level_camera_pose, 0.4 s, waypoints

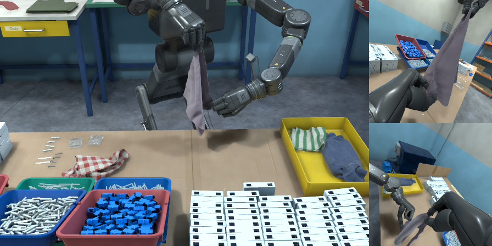R 33 437 1119, 17 98 8, 69 -6 -72, 0, tips 16 40 125, 19 53 126, 7 45 63, -10 43 56, -22 41 51. L 76 652 1138, -80 53 30, 44 15 89, 0, tips 16 -39 124, 17 -53 125, 6 -45 63, -10 -43 56, -22 -42 51. Base. Camera 808, -1 53 85, 100 1 0
R508609530517598508569494428000t500500500i500500500m500500500r500500500l500500500 L519663535420553530544515589000t500500500i500500500m500500500r500500500l500500500 B500500500

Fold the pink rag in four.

R506611527517598508572493431000t501517494i501485494 L524660538423562514528514595000t501489496i502510496l501501501
